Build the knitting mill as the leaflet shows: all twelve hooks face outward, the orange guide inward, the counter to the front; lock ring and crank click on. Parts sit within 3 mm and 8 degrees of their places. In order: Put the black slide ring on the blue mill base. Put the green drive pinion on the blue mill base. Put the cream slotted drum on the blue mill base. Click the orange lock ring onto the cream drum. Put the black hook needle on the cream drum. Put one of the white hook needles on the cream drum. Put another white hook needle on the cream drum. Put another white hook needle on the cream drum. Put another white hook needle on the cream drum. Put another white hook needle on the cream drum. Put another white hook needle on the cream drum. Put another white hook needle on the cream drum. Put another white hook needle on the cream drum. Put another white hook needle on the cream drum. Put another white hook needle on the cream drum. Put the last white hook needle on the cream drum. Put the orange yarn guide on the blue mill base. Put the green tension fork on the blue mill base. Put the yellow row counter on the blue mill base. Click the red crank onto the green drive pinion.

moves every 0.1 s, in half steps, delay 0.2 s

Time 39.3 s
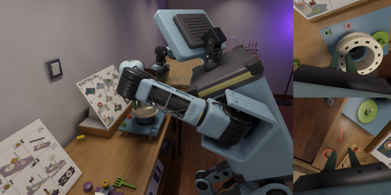C524 R523609548500600501411500455036e598557567 L482618471500600501573499568022e487554394

L502508501
L500508500
L500508500
L500506500
L502506501
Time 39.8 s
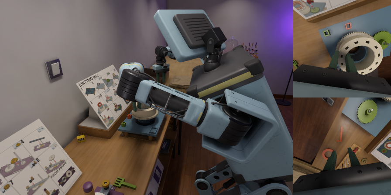C524 R523609548500600501411500455036e598557567 L482621471500600500574500568022e486555395

L502508501
L500508500
L500510500
L500498500501500498500
hold
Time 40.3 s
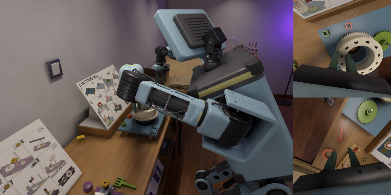C524 R524609548500600501411500455036e598557567 L482623471501600501574499568022e486556395

hold
hold
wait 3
L501500498
L501504498
L501510498
